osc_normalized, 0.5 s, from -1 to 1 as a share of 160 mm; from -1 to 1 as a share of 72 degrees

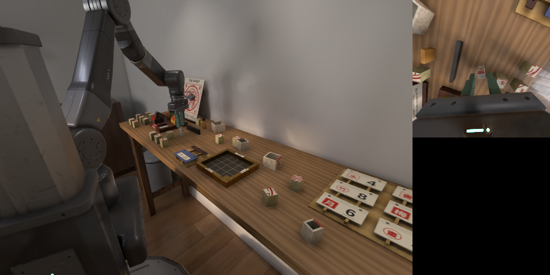R 433 -371 65, 0 0 -100, -66 75 0, 27. Base. Camera -484 -179 396, 86 -31 -41, -36 -93 -6

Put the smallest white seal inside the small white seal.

[0.000, 0.001, -0.072, 0.000, 0.000, 0.000, 1.00, 0.000, 0.000, 0.000]
